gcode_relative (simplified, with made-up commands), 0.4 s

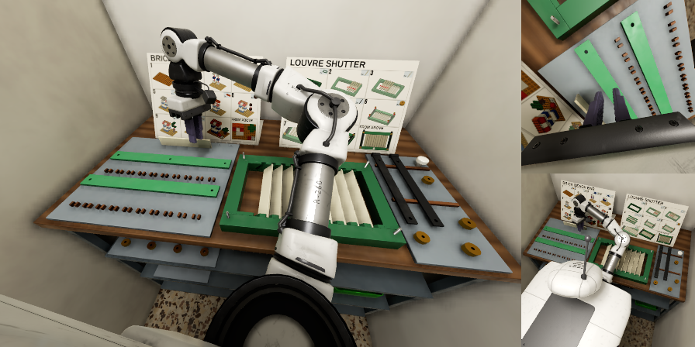R 647 310 932, -16 4 -99, -97 20 16, 18. Base. Camera 248 18 1240, 68 16 -72, 22 -97 0

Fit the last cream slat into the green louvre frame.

G91 G1 X38.9 Y77.5 Z-0.2 A-1.5 B-7.1 C14.7 S17.9
